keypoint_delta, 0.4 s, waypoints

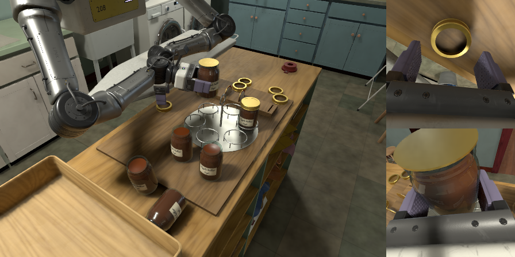R 50 428 789, 97 16 -16, -16 0 -99, 71. L -125 587 955, 0 100 0, -7 0 -100, 82. Base. Camera 658, 0 62 78, 100 0 0

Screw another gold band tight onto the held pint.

R500499500499499488502500512 L501545499500500500500500500
